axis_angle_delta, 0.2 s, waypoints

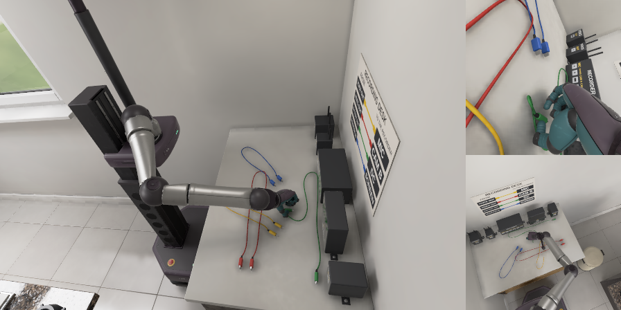R 664 -154 2, 41 -11 -91, 26 97 0, 12, tips 17 28 107, 17 67 108, 7 44 73, -10 41 65, -22 40 58. Base. Camera 692 -762 911, -24 70 -68, 97 16 -18

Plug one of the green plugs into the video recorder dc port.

position: 0.0 0.1 0.0; rotation: 0.39 -0.22 -0.90 0.2; gripper: 1.3; thumb: 0.0 -0.1 0.0; index: 0.0 0.1 0.0; middle: 0.0 0.0 0.1; ring: 0.0 0.0 0.1; little: 0.1 -0.1 0.2
base: 0.0 0.0 0.0
